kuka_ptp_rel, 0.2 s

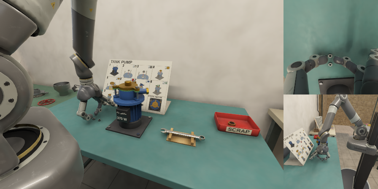R joints -15 36 37 123 -54 37 59, 367 327 20, 3 1 -100, 95 30 4, 15, tips 0 -20 158, 30 121 160, 0 18 160, -30 125 156. Torso joints 732. Camera 104 -285 371, 66 66 -36, 70 -71 -2

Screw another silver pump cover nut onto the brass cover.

PTP_REL {A1 -1.09, A2 1.04, A3 -1.25, A4 -0.13, A5 -0.94, A6 -1.12, A7 1.43}
GRIP(14.4)
